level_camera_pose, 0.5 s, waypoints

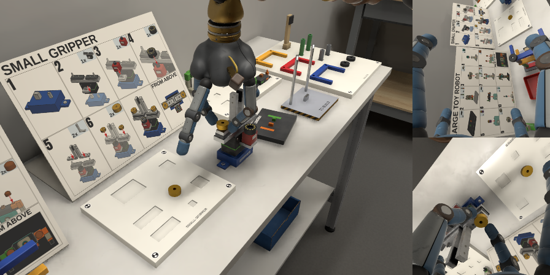R 29 410 637, 0 100 0, -81 0 59, 28, tips 0 -25 179, 132 0 168, 0 23 179, -135 0 167. L -342 201 161, 9 50 86, 96 19 -21, 195, tips 0 110 179, 110 0 179, 0 -110 179, -110 0 179. Camera 1387, -1 58 81, 100 1 0
R507603409500600500419500559028t500500500i500500500m500500500r500500500 L415550290509550586596519479195t500500500i500500500m500500500r500500500

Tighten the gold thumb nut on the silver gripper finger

R507603409500600499403499475007t500506499i514500489m500494499r488500491
